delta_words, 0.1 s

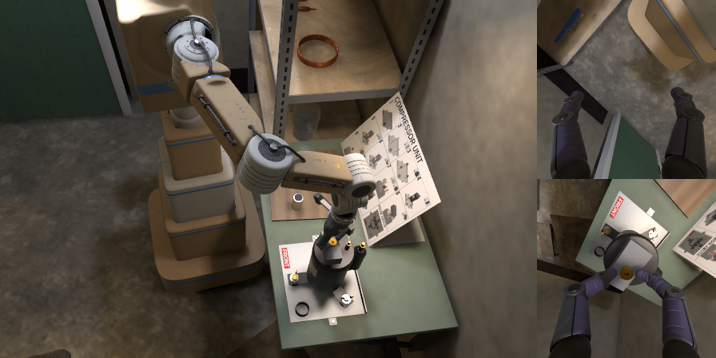R 212 1113 536, 0 100 0, 77 0 63, 26, tips 0 -22 146, 0 21 147. L -272 1454 1390, 5 100 8, -49 9 -87, 126, tips 0 74 146, 0 -73 147. Base. Camera 2181, 3 84 55, 100 -4 0

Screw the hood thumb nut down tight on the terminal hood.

R right 0 ccw 28 open 1t500500500i500500500 L right 0 tipaway 0t500501500i500500500 B500500500
